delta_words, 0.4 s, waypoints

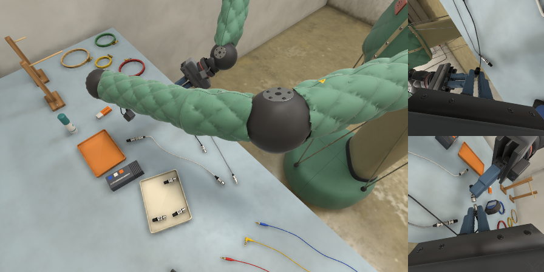R -126 622 593, -83 52 -21, -56 -79 25, 9. L -160 620 554, 69 66 30, -72 61 32, 10. Camera 1527, -3 84 54, 100 3 0

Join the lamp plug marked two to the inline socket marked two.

R left 6 down 1 near 14 cw 1 close 9 L close 10
